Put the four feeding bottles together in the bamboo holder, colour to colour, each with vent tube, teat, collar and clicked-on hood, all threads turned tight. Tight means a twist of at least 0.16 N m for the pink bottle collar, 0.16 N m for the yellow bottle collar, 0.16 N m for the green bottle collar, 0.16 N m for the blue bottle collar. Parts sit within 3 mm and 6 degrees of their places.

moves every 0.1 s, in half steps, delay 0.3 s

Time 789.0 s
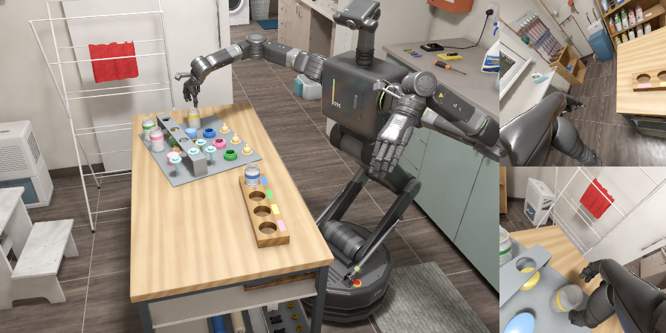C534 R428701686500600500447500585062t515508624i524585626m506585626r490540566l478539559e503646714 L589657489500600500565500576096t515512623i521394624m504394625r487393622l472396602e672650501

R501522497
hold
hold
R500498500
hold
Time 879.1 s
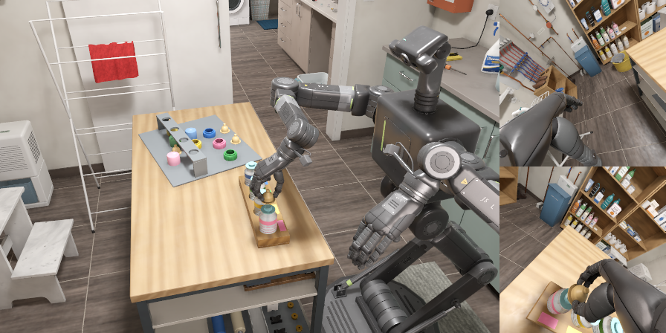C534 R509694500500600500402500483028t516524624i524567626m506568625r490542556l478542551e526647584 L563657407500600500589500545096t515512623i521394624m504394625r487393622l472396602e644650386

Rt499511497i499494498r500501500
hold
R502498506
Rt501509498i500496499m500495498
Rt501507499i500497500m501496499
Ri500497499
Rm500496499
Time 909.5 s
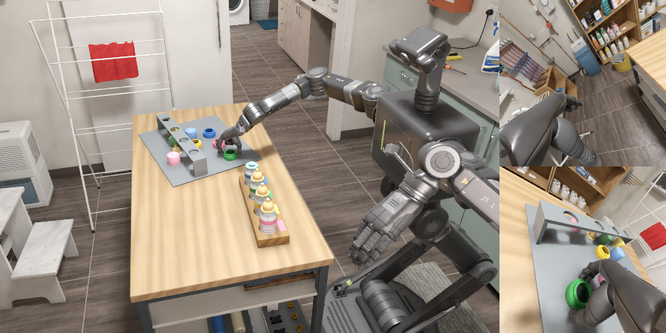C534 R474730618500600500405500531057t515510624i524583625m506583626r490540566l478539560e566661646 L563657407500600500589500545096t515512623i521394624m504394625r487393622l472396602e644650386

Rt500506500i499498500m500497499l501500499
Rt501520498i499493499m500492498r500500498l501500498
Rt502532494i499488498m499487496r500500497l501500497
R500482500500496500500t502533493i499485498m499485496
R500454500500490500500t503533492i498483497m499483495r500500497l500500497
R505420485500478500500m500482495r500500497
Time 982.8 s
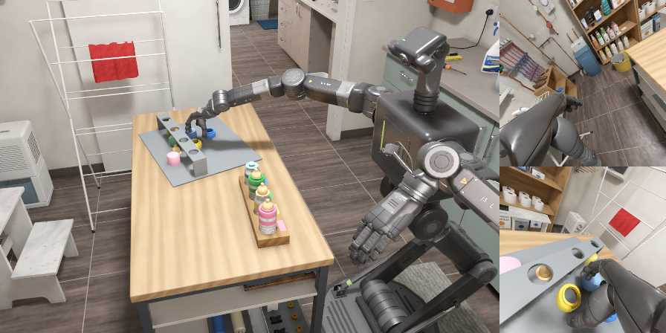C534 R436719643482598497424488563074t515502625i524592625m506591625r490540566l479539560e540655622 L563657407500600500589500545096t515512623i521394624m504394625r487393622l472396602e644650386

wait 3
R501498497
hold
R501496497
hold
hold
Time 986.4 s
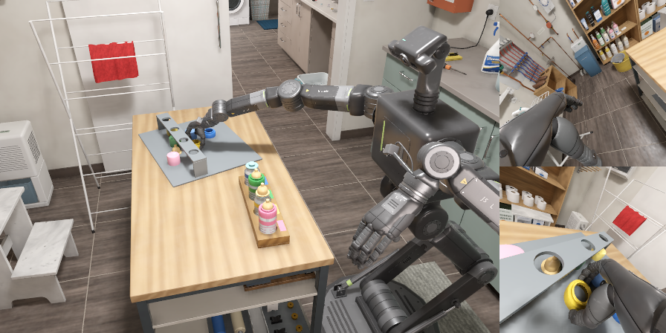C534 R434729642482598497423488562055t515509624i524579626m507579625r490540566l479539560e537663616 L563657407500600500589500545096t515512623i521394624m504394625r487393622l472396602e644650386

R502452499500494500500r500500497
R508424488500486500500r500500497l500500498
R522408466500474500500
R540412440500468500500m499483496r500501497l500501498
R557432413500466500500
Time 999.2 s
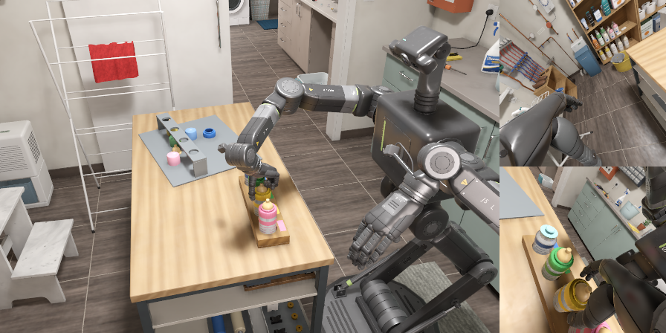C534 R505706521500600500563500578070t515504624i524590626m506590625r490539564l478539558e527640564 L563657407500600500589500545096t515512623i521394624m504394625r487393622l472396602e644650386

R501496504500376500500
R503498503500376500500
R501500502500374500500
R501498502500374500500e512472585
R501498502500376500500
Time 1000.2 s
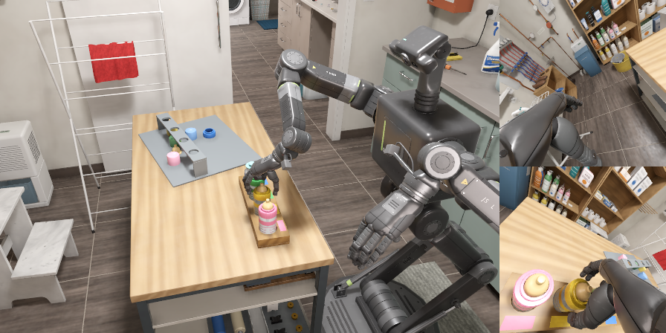C534 R505706521501600501400500508070t515504624i524589626m506590625r490540566l479539560e532626592 L563657407500600500589500545096t515512623i521394624m504394625r487393622l472396602e644650386

R497496503497422499500e516514543
R494496502497448499500e508522533
hold
R497500503498494501500
R501500502
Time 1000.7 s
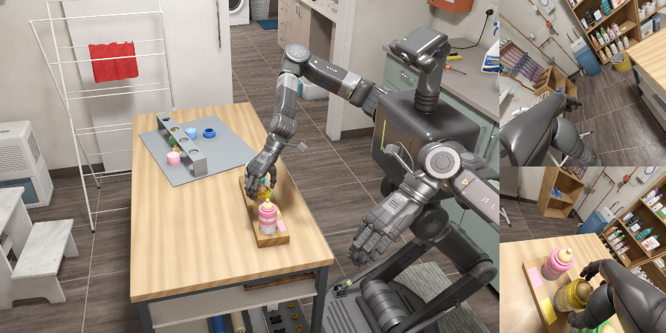C534 R506706521500600501426501432070t515504624i524589626m506590625r490540566l479539560e538627610 L563657407500600500589500545096t515512623i521394624m504394625r487393622l472396602e644650386

hold
Rt500504500i500497500m500497500
Rt500506500i500496500m500495500
Rt500506500i500496500m500495500
Rt500505500i500495500m500495500
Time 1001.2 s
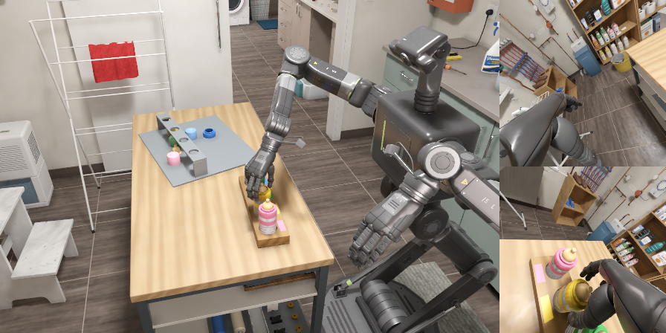C534 R506706521499600500439500421070t515504624i524589626m506590625r490540566l479539560e538630613 L563657407500600500589500545096t515512623i521394624m504394625r487393622l472396602e644650386

Rt500505500i500495500m500495500
Rt500504500i500495500m500495500
Rt500499500i500495500m500495500
Rt500499500i500495500m500500499
Rt500511499m500495499r500500499
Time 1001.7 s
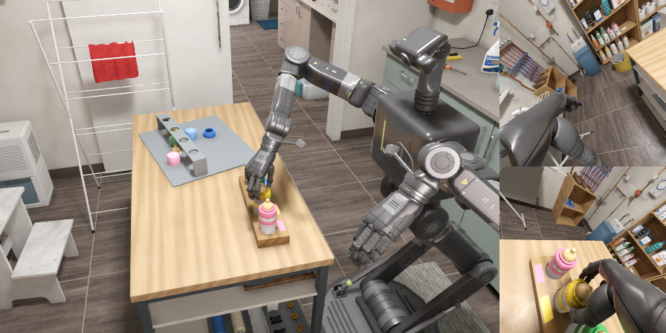C534 R505706521500600500439500421055t515512624i524582626m506582625r490540566l479539560e538630613 L563657407500600500589500545096t515512623i521394624m504394625r487393622l472396602e644650386

Rt502533494i499488498m500487497r500500497l500500498
Rt504549484i498479495m499478493
Rt505549482i498476494m499475492r500500497l501500497
R501500502500506500500t505550481i497473493m499473491r500500497
R501504502500526500500r500500497l501501497
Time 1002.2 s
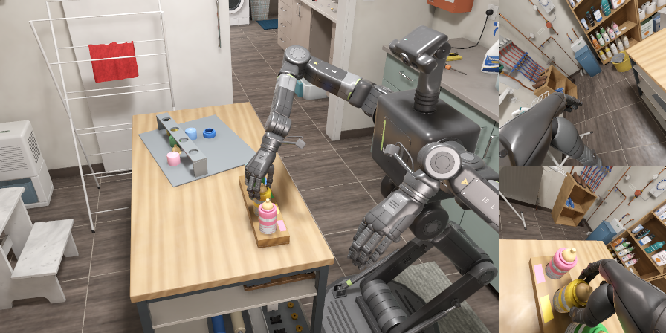C534 R505706521500600500438500421051t515514624i524579626m506581625r490540564l479539559e538630613 L563657407500600500589500545096t515512623i521394624m504394625r487393622l472396602e644650386

R501508502502552499500r500500497
R501510502502584499500m500473491r500500497l500500498e475528467
R501510502500608500500l500500498e466528442
R501510502498620501500r500501497l500500498e463514411
R499510503500626500500e465502387
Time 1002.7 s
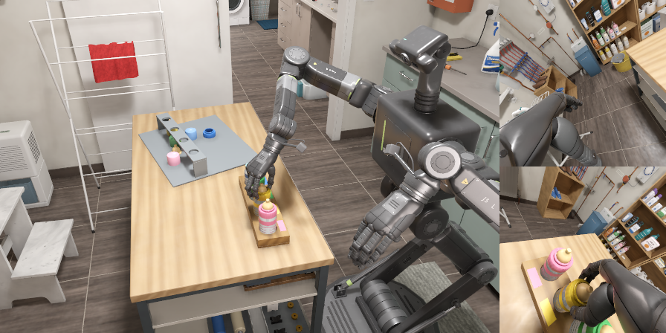C534 R505706521500600501422500438049t515515624i524579625m505580625r491540560l479540555e537630611 L563657407500600500589500545096t515512623i521394624m504394625r487393622l472396602e644650386

R501510504502628499500e471500381
R501510504502626499500r499501499l500501499e479504386
R501510504502626499500e486510394
R502512506501626497500e496502397
R504510505501628497500r500502499l500501499e501502406
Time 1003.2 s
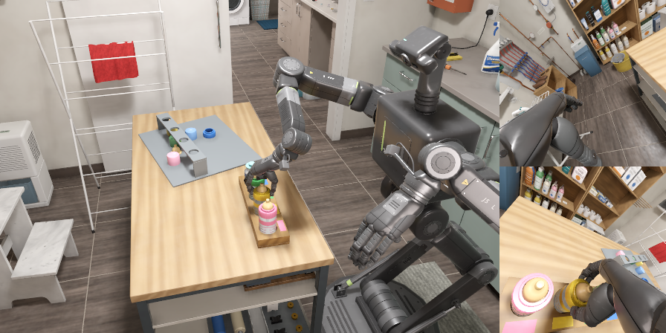C534 R505706521500600499403500525049t514515624i524579625m506580625r491541557l479540552e529632590 L563657407500600500589500545096t515512623i521394624m504394625r487393622l472396602e644650386

R503510503502626499500e502518425
R503510503502626499500e497536446
R503510503499626498500
R503510503499628498500
R503510501499626498500
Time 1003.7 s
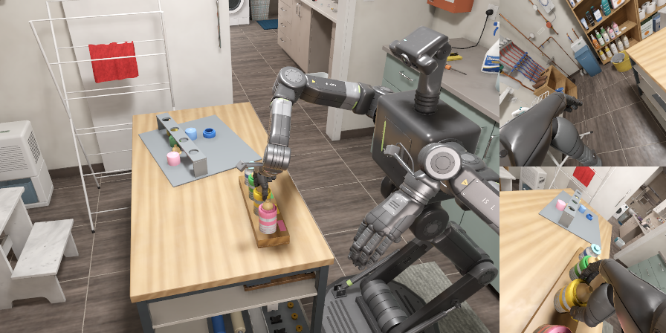C534 R505706521499600500487500599049t515515624i524579625m506580625r490543556l478542551e528633568 L563657407500600500589500545096t515512623i521394624m504394625r487393622l472396602e644650386

R503510501499626498500
R503510501499628498500
R501510502497628499500
R501512502498628501500e494510577
R501510502498626501500e499506596
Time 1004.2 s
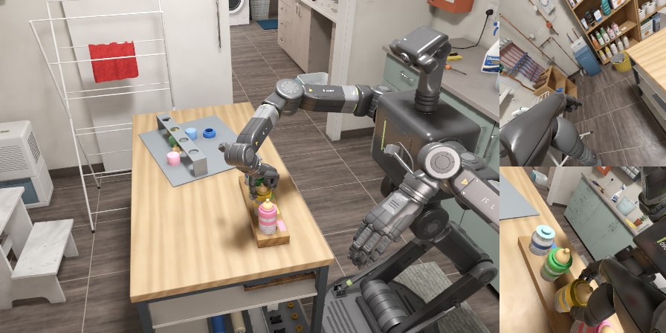C534 R505706522499600500581500558049t515515624i524579625m506580625r490543556l478542551e527642565 L563657407500600500589500545096t515512623i521394624m504394625r487393622l472396602e644650386

R500510500499624498500
R500510500497604499500
R500510500497576499500
R501510502497542499500
hold
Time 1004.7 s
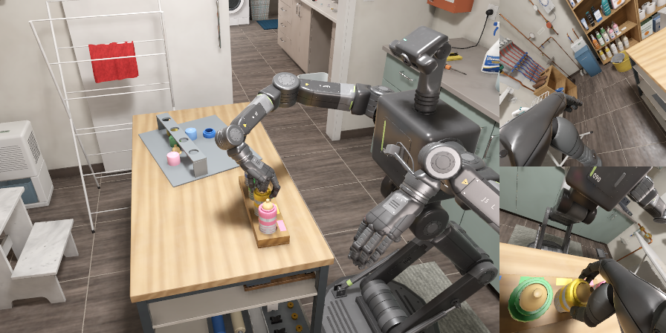C534 R506706522499600501591501458049t515515624i524579625m506580625r490543556l478542551e526644585 L563657407500600500589500545096t515512623i521394624m504394625r487393622l472396602e644650386

R498510501
R498510501500502500500
hold
hold
hold
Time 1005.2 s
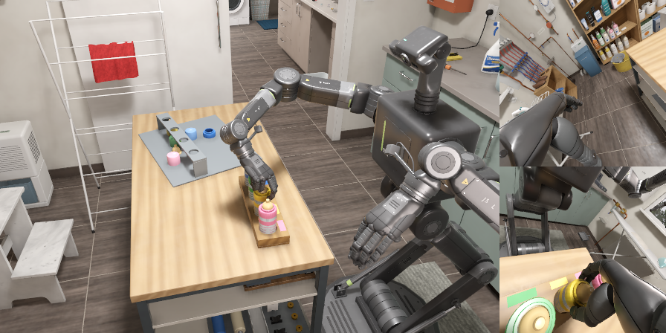C534 R506706521500600500577500436049t515515624i524579625m506580625r490543556l478542551e528643595 L563657407500600500589500545096t515512623i521394624m504394625r487393622l472396602e644650386

R499506503t502527494i498486498m500486497
R499502503t499500500i500499500m500499500
R499498503t500499500i500501500m500501500
R499496503500496500500t500499500i500502500m500502500
R499498503500476500500t501500500i500502500m500502500
R499500503500450500500t500499500i500503500m500502500
R501500502500416500500t500492499i500508500m500508500r500498504l500499503
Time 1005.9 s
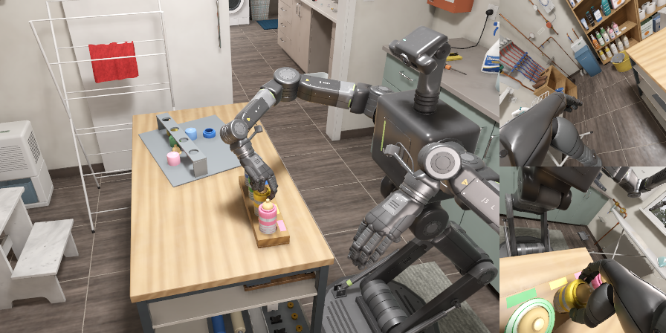C534 R506706521500600500576500435054t515511624i524580625m506581625r490543556l478542551e528643595 L563657407500600500589500545096t515512623i521394624m504394625r487393622l472396602e644650386

R503500501500390500500t500490499i500510500m500511500r500499504
R502500499500378500500t500493500i500507500m501508500r500498507l501498506
R500498500500374500500t500498500i500501500m501502500
R501498502502374499500t500501500m501497500r500500504l500500503e507486421
R501498504503374501500t500502500r500500502l500500502e511462436
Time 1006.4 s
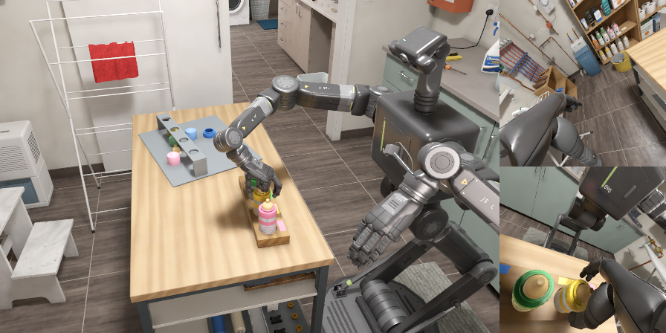C534 R505707521500600500600500492071t515504624i524590625m506591625r490542559l478541554e526645581 L563657407500600500589500545096t515512623i521394624m504394625r487393622l472396602e644650386

R503496503503374501500r500500502l500500502
R501496504502374499500e512454481
R501498504500374500500
R501498502500376500500r500499501
R501498502500374500500
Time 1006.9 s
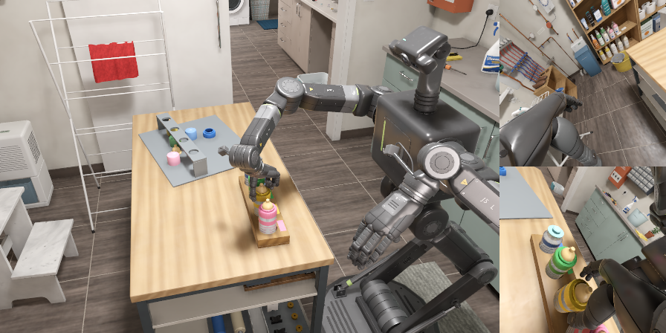C534 R505706521500600500554500584070t515504624i524589625m507589625r490541565l478539559e527640564 L563657407500600500589500545096t515512623i521394624m504394625r487393622l472396602e644650386

R501498502500376500500
R501498504500376500500
R503498503500376500500
R501498502500374500500
R501498502500374500500
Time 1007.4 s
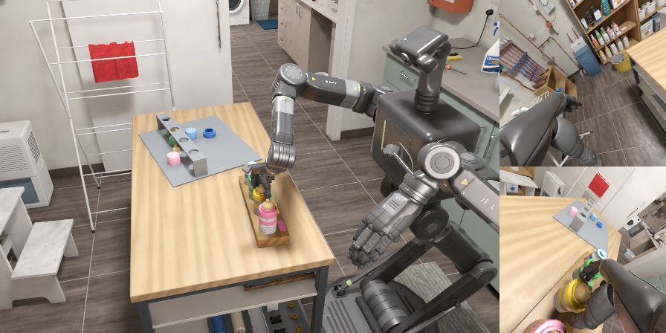C534 R505706521500600500451500587070t515504624i524589625m507589625r490540566l478539559e529631570 L563657407500600500589500545096t515512623i521394624m504394625r487393622l472396602e644649386

R501498502500374500500
R501498502498376501500
R501500504498382501500
R500498504498388501500e531510589
R499498503498404501500
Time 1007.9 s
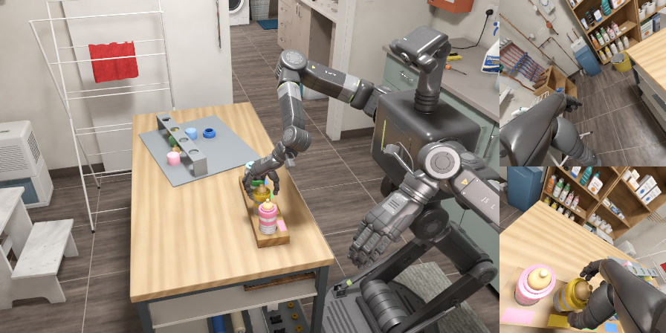C534 R505706521500600501400500508070t515504624i524589625m507589625r490540566l478539559e532626592 L563657407500600500589500545096t515512623i521394624m504394625r487393622l472396602e644649386

R496498501497424499500
R496498501497452499500
hold
hold
R499498503500500500500
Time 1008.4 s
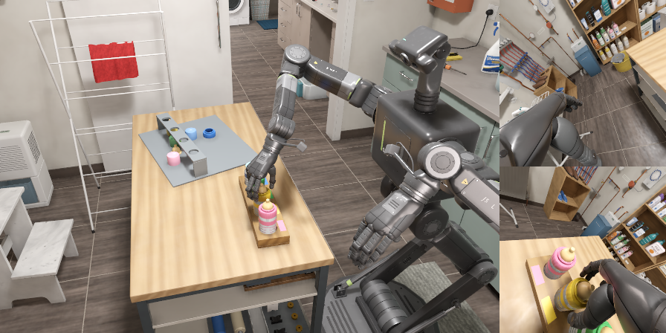C534 R506706521500600501435500424070t515504624i524589625m507589625r490540566l478539559e538628611 L563657407500600500589500545096t515512623i521394624m504394625r487393622l472396602e644650386

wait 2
Rt500505500i500496500m500496500
Rt500506500i500495500m500495500
Rt500506500i500495500m500495500
Rt500506500i500495500m500495500
Rt500505500i500495500m500495500
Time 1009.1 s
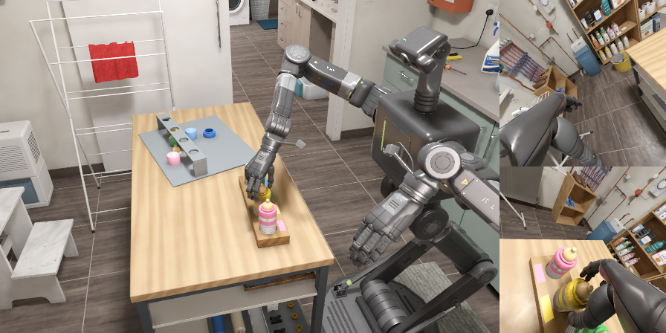C534 R505706521500600500438500421066t515506624i524587625m507587625r490540566l478539559e538628612 L563657407500600500589500545096t515512623i521394624m504394625r487393622l472396602e644650386

Rt500505500i500495500m500495500
Rt500499500i500499500m500501500
Rt501514499i499494499m500495499r500500499
Rt502533493i498485498m499485497r500500497l500500498
Rt505549483i498476495m499476493l501500497
R501500502500506500500t505548482i498475494m499476492r500500497
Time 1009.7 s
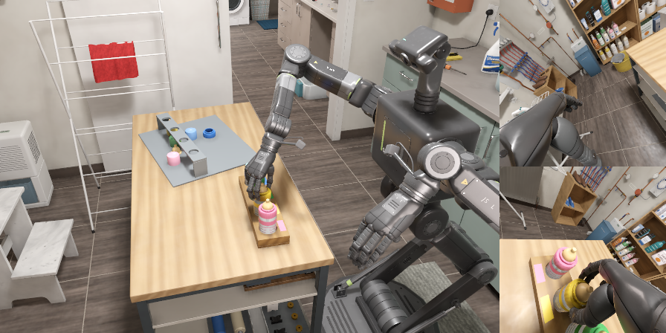C534 R505706521500600500438500421055t515511624i524581625m507582625r490540566l478539559e538628611 L563657407500600500589500545096t515512623i521394624m504394625r487393622l472396602e644650386

R501504502500528500500t505549481i498472494m500474492r500500497l501501498
R501508502500556500500r500500497l500500498
R501510502500584500500m500473492r500500497l500500498e476524464
R501510502500604500500r500500497l500500498
R499510503500618500500
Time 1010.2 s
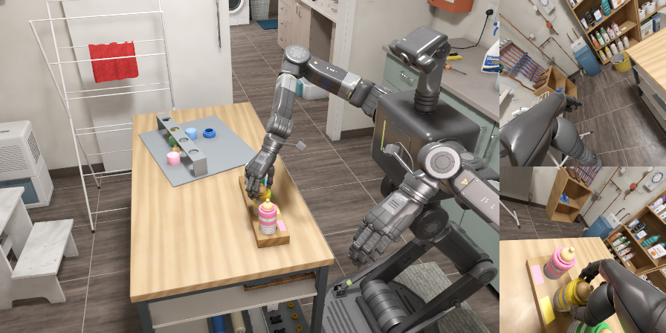C534 R505706521500600500433500426049t515516624i525580625m506581625r490540562l479540556e538628611 L563657407500600500589500545096t515512623i521394624m504394625r487393622l472396602e644650386

R499510503500624500500t508549481r500501498l500501498
R499510503500626500500
R501510504502626499500e481502379
R501510504502628499500t508549480i495473493r499501499l500501498e487508390
R501510504502626499500e493514400
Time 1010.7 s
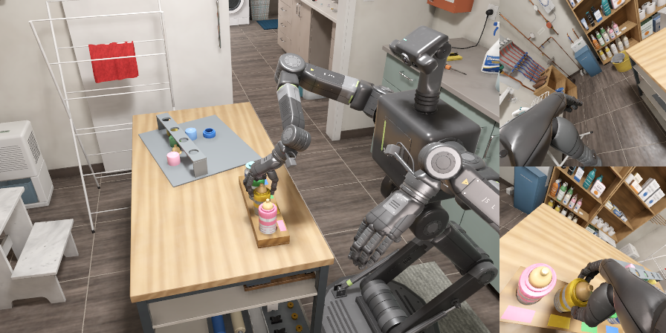C534 R505707521500600499401500514049t513516624i526579625m507581625r491540558l479541553e531631595 L563657407500600500589500545096t515512623i521394624m504394625r487393622l472396602e644650386

R501510504502626499500e495526417
R501512504502628499500r500501499e496536431
R502516506501626497500e497532441
R502522506501626497500e500528453
R501528504501628497500
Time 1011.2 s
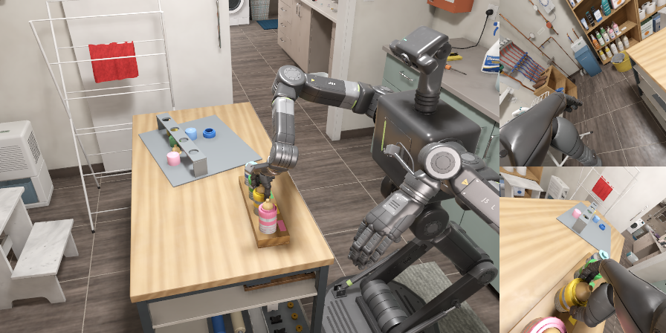C534 R505707521499600499466500594049t516515624i524579625m507580625r490541557l478542551e528633571 L563657407500600500589500545096t515512623i521394624m504394625r487393622l472396602e644650386

R501534504499626498500t504550480i497474494m499475492r500501499
R501534504499628498500
R501532504499628498500
R501526502499628498500
R500522500497626499500e494516577
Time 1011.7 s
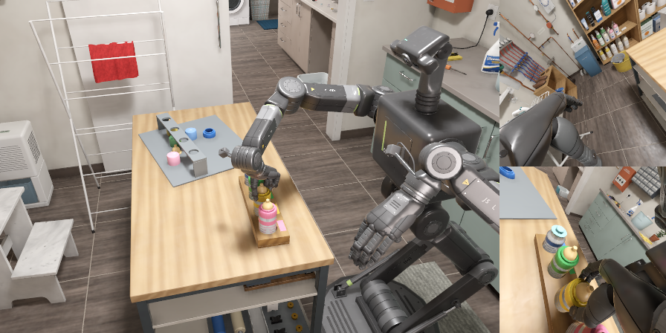C534 R505708521499600500567501574049t515514624i525578625m506579624r490542556l478542551e527640563 L563657407499600500589500545096t515512623i521394624m504394625r487393622l472396602e644650386

R498522501498626501500e499512596
R498522501498620501500
R499522503498588501500
R497522503498552501500
R497522503500530500500
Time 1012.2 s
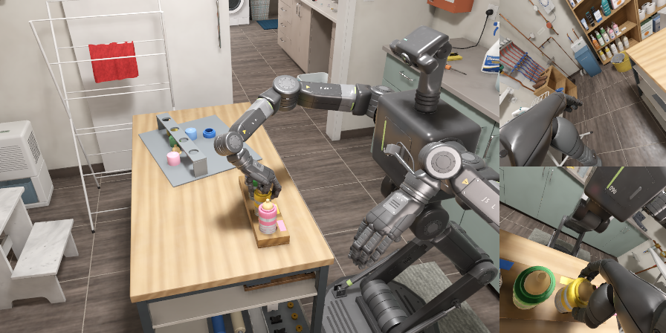C534 R506709521500600501597501477049t511515624i526578625m506579624r490543556l478542550e526644579 L563657407499600500589500545096t515512623i521394624m504394625r487393622l472396602e644650386

R496522501500524500500
R496500501500498500500
hold
hold
Rt507550481
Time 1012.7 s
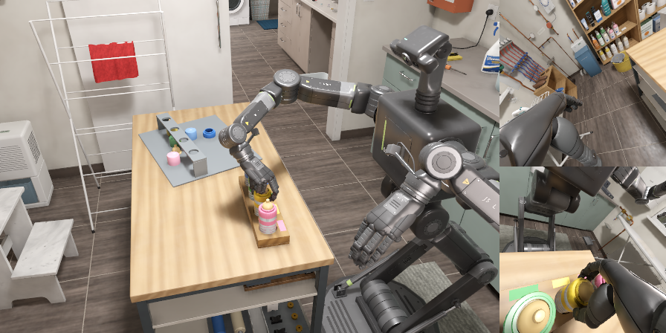C534 R506709521500600499582500443049t510515624i526578625m506580624r490543555l478542550e528644592 L563657407499600500589500545096t515512623i521394624m504394625r487393622l472396602e644650386

hold
Rt504541488i497479496m500480495
R499502503t501517498i499492499m500492499
R499500503t500499500i500501500m500500501
R499496503m500501500
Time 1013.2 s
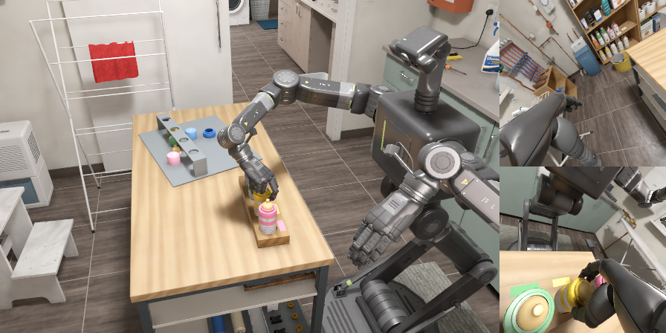C534 R506708521500600500585500447049t512515624i525578625m506579625r490543555l478542550e527644590 L563657407500600500589500545096t515512623i521394624m504394625r487393622l472396602e644650386

R501494502t501499500i500502500m500502500
R501494502t501499499i500502500m500502499
R501492502t501496500i500505500m500505500r500500501l500500501
R501478502500506500500t502490499i499510500m500510500r500499504l500499503
R501462502500516500500t502489500i498512500m501513500r500497505l501497504
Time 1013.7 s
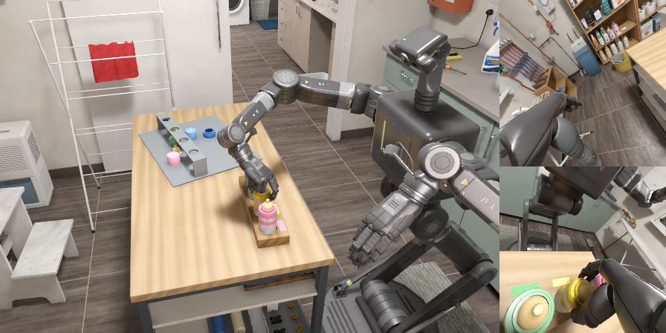C534 R506708521500600500585500447055t512511624i526581625m505582625r490543555l478542550e527644591 L563657407500600500589500545096t515512623i521394624m504394625r487393622l472396602e644650386

R501450502500536500500t501493500i498508500m501508500r500498506l500499504
R503448501500554500500t501498501i499502500m501502500r500499503l500499502
R501448504498566501500m500498500r500500502l500500502
R501448504498568501500r500500502
R501442504498570501500t500501500l501500502
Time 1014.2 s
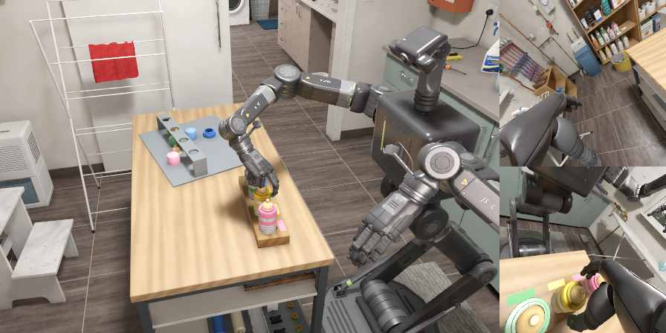C534 R505700521500600500575500434078t514501624i524593625m506595625r490540561l478540555e529640594 L563657406500600500589500545096t515512623i521394624m504394625r487393622l472396602e644650386

R503436501500564500500m500499500r500500502
R503442501499526498500r500500502l500500502
R501456502499478498500r500500502l500500502
R499474503500446500500
R498484501500434500500
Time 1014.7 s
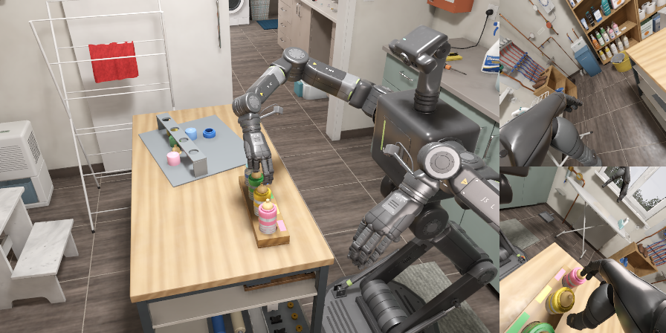C534 R505688521500600500532500405075t515502624i524592625m506592625r490540564l479539557e536629608 L563657407500600500589500545096t515512623i521394624m504394625r487393622l472396602e644650386

R500490500500432500500e478506440
R501490502500432500500e478506436
R503490501500444500500
R501494502500458500500
R501496504500478500500
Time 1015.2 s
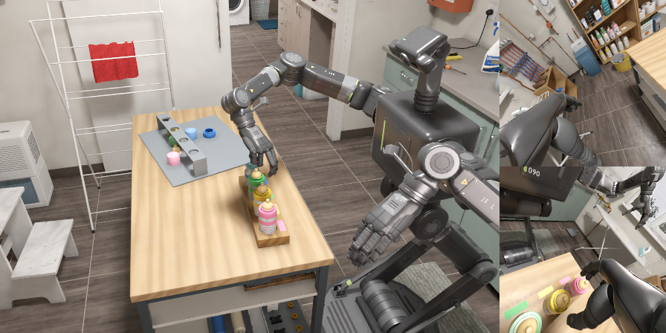C534 R505681521500600499569500428075t515502624i524592625m506592625r490540566l478539559e532630599 L563657407500600500589500545096t515512623i521394624m504394625r487393622l472396602e644650386

hold
hold
R501498502502500499500
hold
R501500502500500500500
